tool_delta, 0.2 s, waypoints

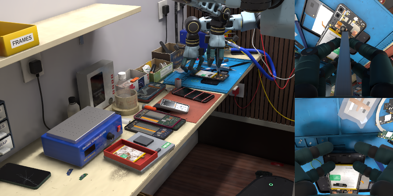R 170 634 1617, 0 100 0, 52 0 85, 29, tips 19 -22 109, 19 23 109, -19 23 109, -19 -22 109. L 255 568 1550, -9 100 2, 5 2 -100, 7, tips 19 13 131, 19 -10 131, -19 -5 130, -19 5 130. Base. Camera 645, -2 42 91, 100 5 0

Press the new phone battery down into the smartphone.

R498500497500500501501t500500500i500500500m500500500r500500500 L500501504500499501493t499484492i499526485m500520488r500480488 B500500500
